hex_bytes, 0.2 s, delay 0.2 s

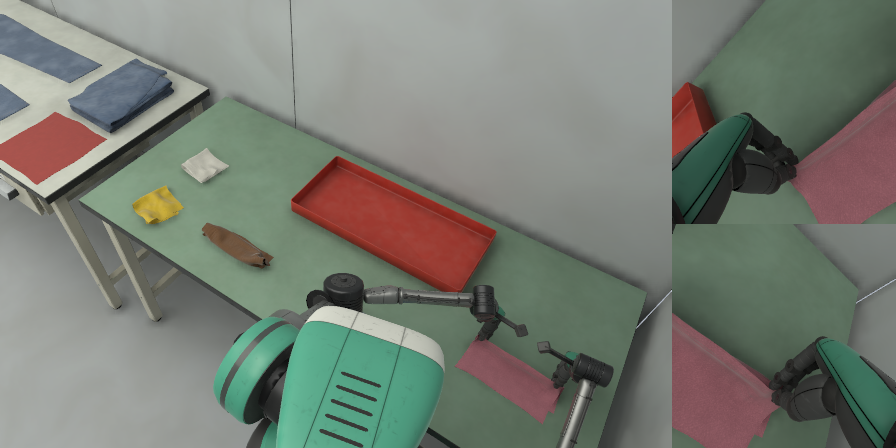R 593 1219 540, -11 98 -15, 53 19 82, 0, tips 16 40 124, 25 49 125, 6 49 125, -10 43 56, -22 42 51. L 429 1221 670, -13 98 -18, -68 -22 -70, 0, tips 16 -41 125, 24 -52 126, 6 -49 124, -10 -43 56, -22 -42 51. Base. Camera 1274, 2 76 65, 100 -3 0

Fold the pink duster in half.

8147837757AD7F7802FFF80080080080080080080080080080080080080080080080787C78285A7F17FFFFF800800800800800800800800800800800800800800800800800800
